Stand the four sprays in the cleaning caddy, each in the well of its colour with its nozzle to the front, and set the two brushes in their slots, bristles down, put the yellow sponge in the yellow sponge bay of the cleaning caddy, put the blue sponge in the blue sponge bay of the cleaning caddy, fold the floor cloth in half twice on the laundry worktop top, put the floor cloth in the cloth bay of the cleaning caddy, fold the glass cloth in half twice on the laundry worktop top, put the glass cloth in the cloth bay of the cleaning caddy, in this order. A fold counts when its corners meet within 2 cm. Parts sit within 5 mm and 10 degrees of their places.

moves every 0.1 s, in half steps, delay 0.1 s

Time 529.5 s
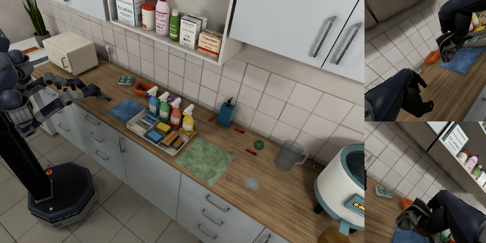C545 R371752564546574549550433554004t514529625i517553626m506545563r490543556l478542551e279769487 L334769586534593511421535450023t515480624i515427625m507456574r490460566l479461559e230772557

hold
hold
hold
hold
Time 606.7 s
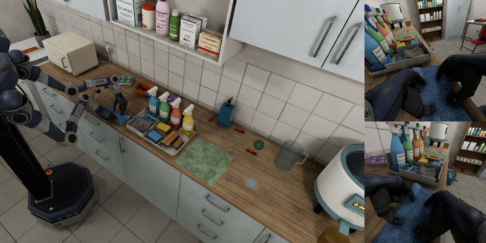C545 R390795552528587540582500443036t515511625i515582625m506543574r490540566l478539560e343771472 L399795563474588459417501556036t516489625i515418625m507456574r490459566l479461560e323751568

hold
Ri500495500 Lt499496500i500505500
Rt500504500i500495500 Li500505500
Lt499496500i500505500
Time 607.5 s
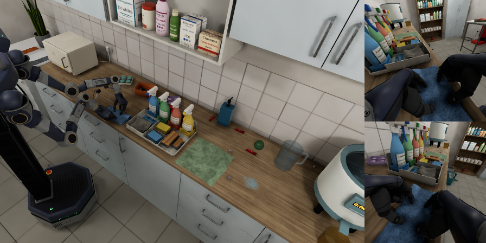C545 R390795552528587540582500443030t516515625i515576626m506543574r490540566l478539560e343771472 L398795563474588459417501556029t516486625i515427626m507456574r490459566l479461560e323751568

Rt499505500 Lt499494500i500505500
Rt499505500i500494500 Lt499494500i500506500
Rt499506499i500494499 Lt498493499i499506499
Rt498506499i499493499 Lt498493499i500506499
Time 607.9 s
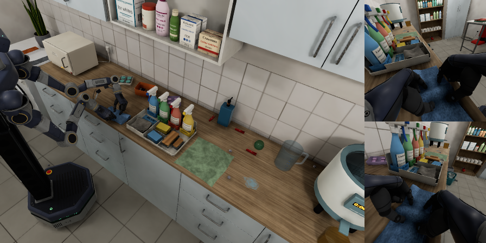C545 R391795552528587540582500443024t517519625i515572626m506543574r490540566l478539560e343771472 L398795563474587459417501556022t517481625i516432626m507456574r490459566l479461560e323751567

Rt498506500i499494500 Lt498493499i500506500
hold
Rt499505500i500495500 Lt498495500i500504500
Rt499506499i501493499 Lt499495500i501507500
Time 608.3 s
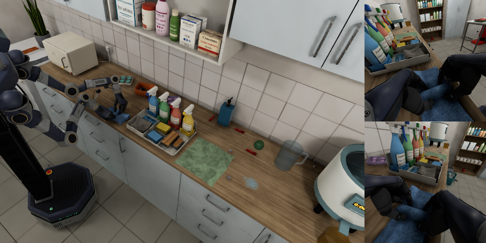C545 R391795552528587540582499443016t516524625i515567626m506543574r490540566l478539560e343771472 L399795563474587459417501556014t517476624i515437626m507456574r490459566l479461560e323751567

Rt499507499i501492499 Lt499495500
Lt499494500i501507500
Rt499505500i500494500 Lt499493500i501509499
Rt499505500i500494500 Lt499497499
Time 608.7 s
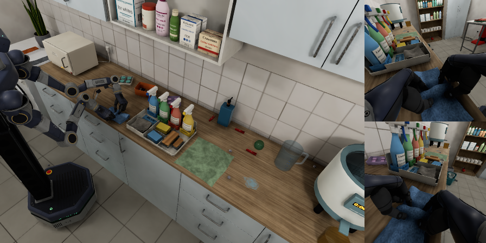C545 R391795552528587540582499443009t516528625i516562626m506543574r490540566l478539560e343771472 L399795563474587459417501556010t517474625i516441627m507456574r490459566l479461560e323751567

Rt499506500i501493500 Lt499490498i502511497r500500499l500500499
Rt499507499i500498499 Lt499485496i502516495m500500497r500500497l500500498
Rt499504499i501497499 Lt500481495i503519493l501500497
Rt499509497i501490497l501500499 Lm500500497r500500497
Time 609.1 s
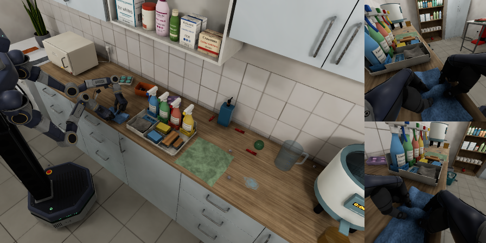C545 R390795552528587540582499443006t516530625i516559627m506543574r490540566l478539560e343771472 L398795563474587459417501556005t516472625i517446626m507456573r490459565l479461559e323751567

Rt500514496i502484496m500500497r500500497l501500497 Lm500500497r500500497l501499497
Rt500517495i502482494 Li502513495m500500497
Rm500500497r500500497 Lm500500497r500500497l500500498
Rm500500497r500500497l501500497 Lm500500497r500500497l500500498
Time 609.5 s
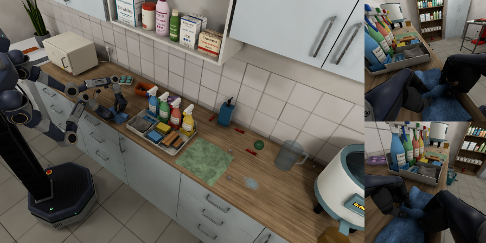C545 R390795552528587540582500443002t516531625i516555626m506544572r490540564l479539557e343771472 L398795563474587459417501556002t516470625i517449625m507456569r490459561l479460555e323751567

Rm500500497 Lm500500497l500500498
Rm500500497r500500497 Lm500500497r500499497l500499498
Rm500500497r500500497l500500498 Lm500500497l500499498
Rm500500497l500500498
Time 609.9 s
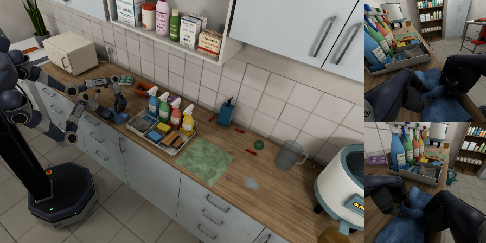C545 R390795552528587540582500443002t517532625i516554625m506544568r490540561l480539555e343771472 L398795563473587459417501556002t516470625i517449625m507456565r491459559l479460553e323751567

Rm500500497r500501497l500501498 Lm500499498r499499499l500499499
Rm500500497 Lr499499499l500499499
R500498500l500501499 L498496499
R500482500m500501498r499501499l500501499 L496480498r500499499
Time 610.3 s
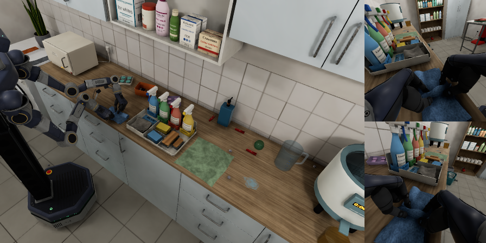C545 R390795552528587540582500443002t517532625i516554625m506544565r491540557l479540552e343771472 L398795563473587459417501556003t516470625i517449625m507455563r490458557l478459551e323751567

R500462500500498500500 L494462495
R496446498500496500500r500501499l500501499 L490446493500496500500t501484496
R491440491500488500500i502487495r500502499e517490493 L485440490500488500500
R489442478501476498500e510500472 L477442483500478500500i502514495e482528461
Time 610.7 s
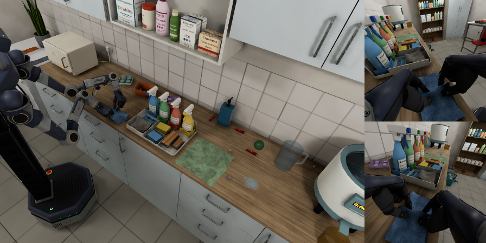C545 R391788552527588540583500445001t517533625i516554625m506545563r490541557l479541551e345769473 L398788563474588459416500555002t515469625i517449626m507455563r490457556l478458551e323753565

R492450469501468498500l500501500 L473450474498468499500t501484495
R491462466500464500500 L470460471500464500500i503515494
R491468466500462500500 L469468473499464502500t502482495i503515494
R491470466500462500500 L469472473499464502500
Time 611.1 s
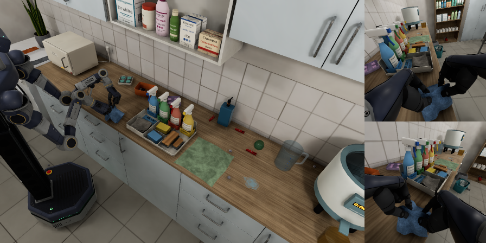C545 R388776545516588546595499468001t517532625i516554625m506545563r490543556l478542551e345771465 L392776557486588454405501531002t514468625i518449626m507455562r490457556l478458551e316761556

R492472469500464500500 L470472471500464500500i500516493
R492474469500464500500 L470472471498464499500
R492476469500462500500e491502461 L470476471497464501500
R492480469499462502500e494498463 L471480469499464502500
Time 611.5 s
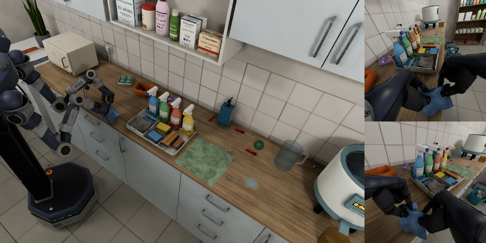C545 R386770538502588548600500496001t518532625i516553625m506545563r490543556l478542551e340774456 L386770551499587451400501503000t512466624i517448626m507455562r490457556l478458551e306769548

R492484471498462504500 L471486469498464504500
R492488473498462504500 L473490470498462504500
R492492473498464504500 L471494469497464505500
R493496474497464505500 L471496469497464505500
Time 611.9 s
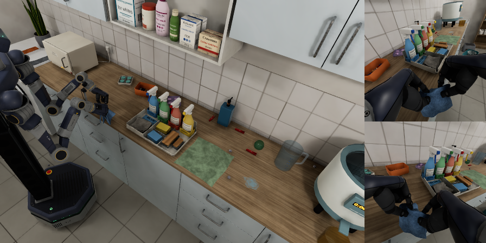C545 R384767532487588546597502524001t518532625i516553625m506545563r490543556l478542551e339773449 L381767544511587452403499475000t511466624i517448626m507455562r490457556l478458551e296773544

R492500476497462505500 L471500469497464505500
R491500477497462505500 L471500469497464505500
R491500477497464505500 L472500467497464505500
R491500479497464505500 L472500467497464505500
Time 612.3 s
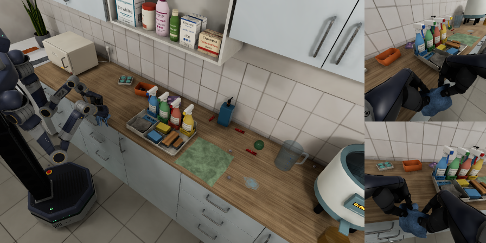C545 R382767527472588538586506550001t518532625i516553625m506545563r490543556l478542551e340772444 L375767537521587455414494449000t510466624i517448626m507455562r490457556l478458551e287776541

R489500478497462505500 L473500466496464507500
R488500480497462505500e527480483 L475502466496462507500
R490500481497466505500 L476500469497466505500
R492502485497470505500 L478500473498470504500
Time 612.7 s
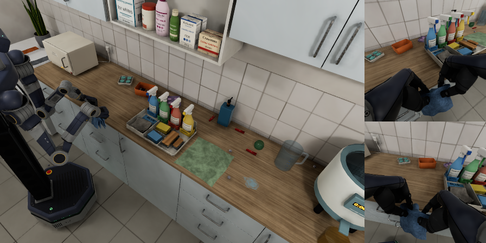C545 R379767522459587526568510572001t519532625i516553625m506545563r490543556l478542551e344769441 L370767530529587460432489427000t510466624i517448626m507455562r490457556l478458551e283777539

R492500489498478504500 L483500480498478504500
hold
R497508501497498501500 L496506500497498501500
R498524504494500503500 L497524501494500503500
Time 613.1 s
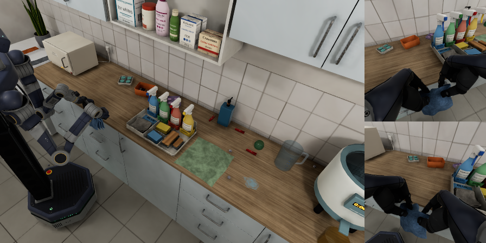C545 R378768519454587520558513580001t519532625i516553625m506545563r490543556l478542551e347767439 L368768527533587463442487419000t509466624i517448626m507455562r490457556l478458551e282777537

R498540504490500506500 L499542502490500506500
R498554504486500509500 L500554504488500510500
R501562507485500510500 L501560507485500510500
R507562513486500509500 L504562513486500509500
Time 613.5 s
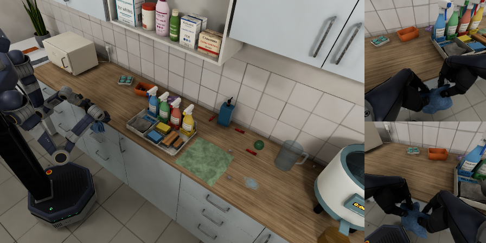C545 R378778520449585513557523579001t519532625i517552625m506545563r490543556l478542551e346768440 L368778527528586456443477421000t509466624i517449626m507455562r490457556l478458551e279778540

R515554524487500507500 L514554525487500507500
R525538538490500506500 L525538538490500506500
R533522549494500503500 L531524548493502505500e522494489
R538514553496500503500 L535514554495500504500
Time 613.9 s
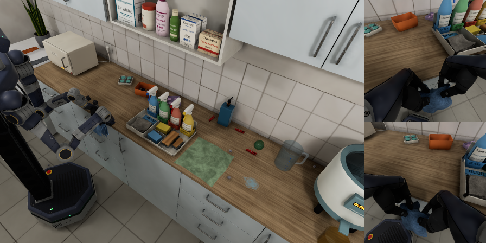C545 R381788524444583506555532577001t518532625i517552625m506545563r490543556l478542551e350766445 L371788532523583449445468423000t509466624i517449625m507455562r490457556l478458551e278779542

R537508555496500503500 L537508555496500503500
R537504558495502502500e548458546 L537506558496500503500
R539504559495502502500 L538504561496500503500
R539504559496500503500 L540502562495500502500
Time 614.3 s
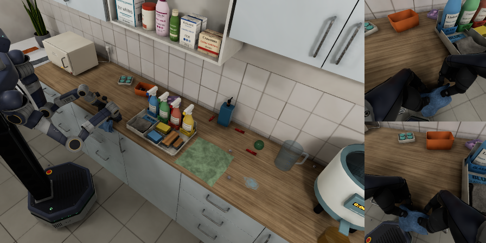C545 R391790538442581502555537575001t518532625i517552625m506545563r490543556l478542551e361758454 L381790545520582446446463425000t509467624i517449625m507455562r490457556l478458551e286776540

R539502559496500503500 L539502559494500503500
R540500557495500502500 L537502558495498504500
R534500552495502502500 L534500552496498503500
R528500542496502503500 L528500542497500501500
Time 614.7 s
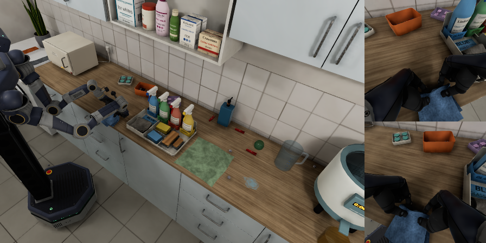C545 R400791551439580499553541574001t518532625i517552625m506545563r490543556l478542551e369748469 L390791558517580442447458426000t510467624i517449625m507455562r490457556l478458551e298772541

R517500527497500501500 L517500527497500501500
R507498513 L505498512
L499498502
hold
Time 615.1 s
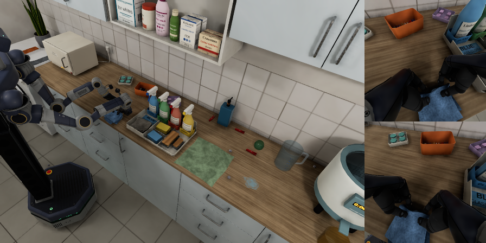C545 R404791556438579498553543573001t518532625i517552625m506545563r490543556l478542551e371741479 L394791563517579441447456427000t510467624i517449625m507455562r490457556l478458551e304769543

hold
hold
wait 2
R497498501t499514496i502491497 Lt506487496i502513495m500500501
R499498502t498504498i500503500m500500502r500499504l500499501 L499500502t506497499i500499499m500501505r500501504l500500502
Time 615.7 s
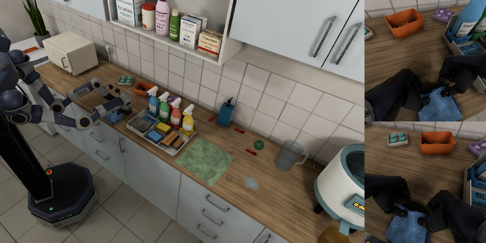C545 R404791556439579498553543573001t518532625i517552625m506545563r490543556l478542551e371741478 L394791563517579441447456427000t510467624i517449625m507455562r490457556l478458551e304769543

R501498503t498491500i499517501m500499508l501499504 L501500503t505510500i498480501m500502508r500502508l501503505
R501498503t497486499i498519500m500499510r500498508l501498505 L502498505t505515500i498475500m500500507r500502506l501502508
R501498503t498484499i499522499l500499504 Lt504517500i499477499m500500503
R498496504t499491499i499512499m500499504r500499505 L501496503t501510500i499489499m500500502r500500502l500500503
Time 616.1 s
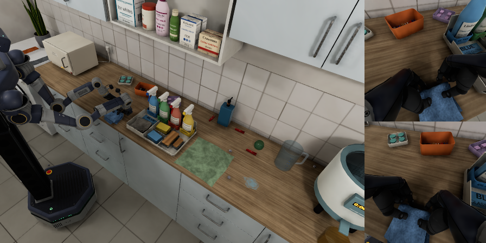C545 R405791556439579498553543573014t516526625i516565626m506544570r490541561l479541554e371740480 L394791564517579441447456427014t514474624i515434626m507456570r490459562l479461556e305768543

R497486501t500497500i500505500m500500502l500500502 L500486500t500503500i500497500m500501504r500500502l500500501
R498474499r500500502 L498474499i500501500r500500502
R499462497 L496462500r500500502l500500501
R500454496l500500501 L494456503
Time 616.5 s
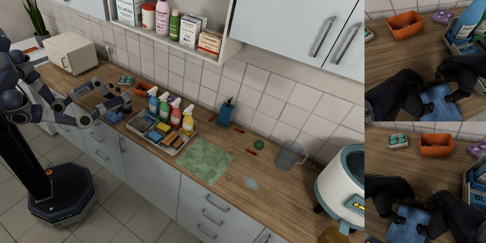C545 R405789557439579498553543573028t515517624i515577625m506543574r490540565l478540557e371739480 L395789564517579441447456427029t515484624i515423626m507457573r490460564l479461559e306767543

R507454490 L486454509
R515456488l500500501 L480456512
R516464486 L479466514
R513474489l501499501 L483476511
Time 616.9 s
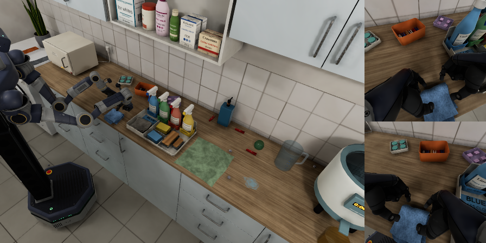C545 R407779555439579498553543573028t515517624i515577625m506544574r490540566l478540558e373736479 L392779566517579441447457427028t515483624i515424625m507457574r490460566l479461560e309766544

R505486494 L488486505
hold
L498498499
hold
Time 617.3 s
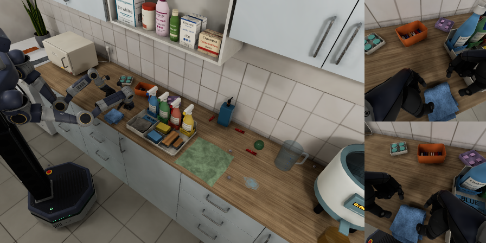C545 R409776554439579498553543573028t515517624i515577625m506544574r490540566l479539559e374733479 L390776567517579441447457427028t515483624i515424625m507457574r490460566l479461560e310765544

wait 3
R496498498
hold
hold
L490500511505504498500
R495500497500502500500 L483502525512510499500
R490502493497510492500e502514474 L472506540519518499500
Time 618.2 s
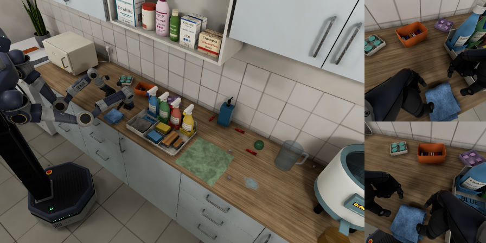C545 R409776554439579498553543573028t515517624i515577625m506544574r490540566l479539559e374733479 L389776569516581443445459427028t515483624i515424625m507457574r490460566l479461560e309766544

R483506484493520483500 L463508553525526500500
R475512475490530477500 L456510563528530499500
R468514470488536471500 L452510565530532498500
R466514471487540468500 L456510563530530498500
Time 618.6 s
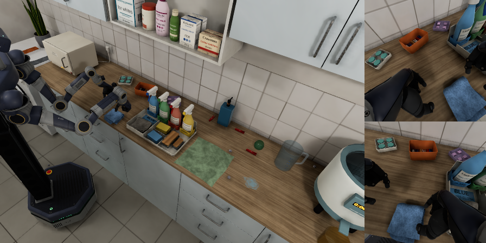C545 R406778550451587503571538559028t515517624i515577625m506544574r490540566l479539559e373740469 L381778582507590457431473433028t515483624i515424625m507457574r490460566l479461560e306768550

R465516473488542467500 L460510558529526497500e481514515
R465518473488542467500 L468508544522520498500
R467516472485542468500 L479504527513514500500
R467516472485540468500 L488502514507508499500
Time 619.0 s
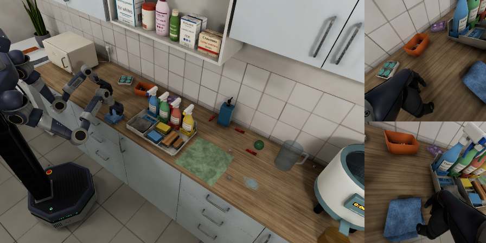C545 R400782544476597506593521530028t515517624i515577625m506544574r490540566l479539559e369750460 L373781594502597474419486443028t515483624i515424625m507457574r490460566l479461560e301772553

R468520474487540468500 L495500504
R473530479489532474500e487514511
R481540485491522482500
R490540493496512491500
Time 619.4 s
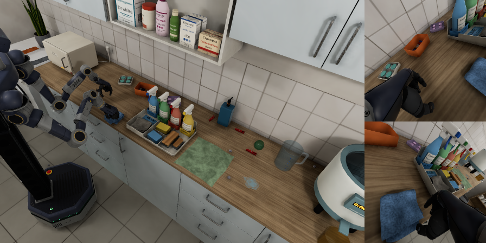C545 R395788539498600501600502503028t515517624i515577625m506544574r490540566l479539559e365754460 L372781595502597476418487444028t515483624i515424625m507457574r490460566l479461560e300772554

R496536500
R499526502
R499520502
hold
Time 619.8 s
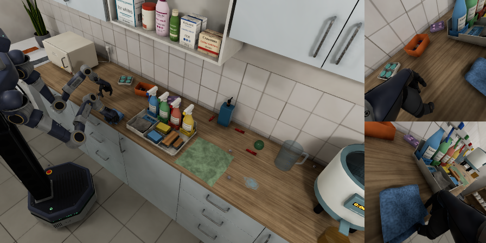C545 R394795539501600500600499499028t515517624i515577625m506544574r490540566l479539559e362757461 L373781595501597476418487444028t515483624i515424625m507457574r490460566l479461560e300772554

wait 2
R498504499
hold
R497504496498502499500t501508500i500492500
R497504496498506499500t500512500i500488500
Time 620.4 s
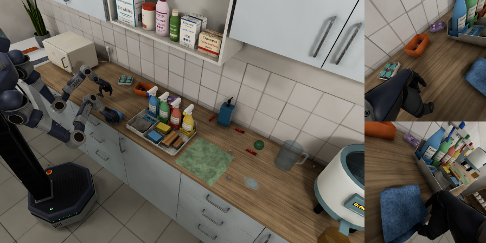C545 R394795539501600501600499499028t515517624i515577625m506544574r490540566l479539559e362757461 L372781595502597476418487444028t515483624i515424625m507457574r490460566l479461560e300772554

R496504495500508500500i500488500
R497504494500508500500t500511500i500492500
R499504493498510499500t500506500i500494500
R499504493498512499500i500495500
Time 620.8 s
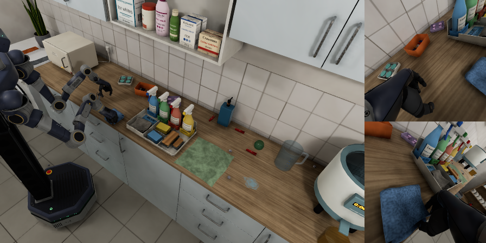C545 R394795538501600500600499495012t515527624i515565626m506544574r490540566l479539559e362758462 L372781595502597476418487444028t515483624i515424625m507457574r490460566l479461560e300772554

R498504495500512500500t500504500
R497504494500512500500t500506498i501493498r500500499
R497504494499514502500t502516495i503484494m500500497r500500497l500500498
R497504494499514502500t502521493i504479492e502496513
